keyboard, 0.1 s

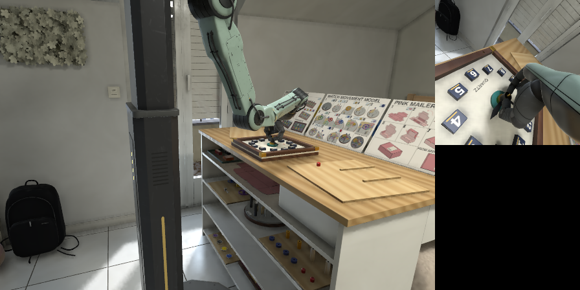R 290 318 1320, 1 100 5, -51 -4 86, 7, tips 23 37 128, 24 72 130, 8 54 76, -13 52 67. Base. Camera 371, 0 25 97, 100 0 0

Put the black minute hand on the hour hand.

-
